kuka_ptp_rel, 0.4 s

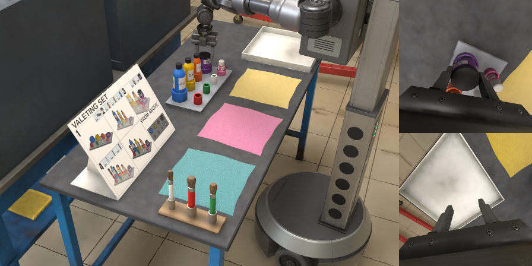R joints 106 52 -117 132 -73 -2 7, 393 -332 192, 0 0 -100, 35 94 0, 59. L joints 86 -16 -126 37 -64 25 76, 622 7 86, 0 0 -100, -96 -29 0, 57. Torso joints 804. Base. Camera -335 1678 1110, 40 -69 -60, -86 -51 0

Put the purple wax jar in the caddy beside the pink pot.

L: PTP_REL {A1 -1.08, A2 -0.54, A3 -0.85, A4 -1.47, A5 0.59, A6 0.32, A7 -0.33}
L: GRIP(52.4)
